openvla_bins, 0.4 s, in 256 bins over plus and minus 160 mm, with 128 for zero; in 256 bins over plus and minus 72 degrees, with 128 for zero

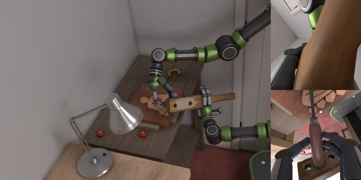R 159 63 1704, 46 87 15, 79 -48 39, 22, tips 0 -19 145, 12 20 145, -12 20 146. L 331 -7 1674, -9 -99 9, -16 11 98, 0, tips 0 1 142, 12 -2 144, -12 -7 142. Base. Camera 1275, -16 -76 -63

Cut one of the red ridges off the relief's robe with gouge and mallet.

127 128 129 128 128 128 14 128 128 128 128 128 128 128 128 128 146 126 89 123 78 128 0 128 128 128 128 128 128 128 128 128 128 128 128
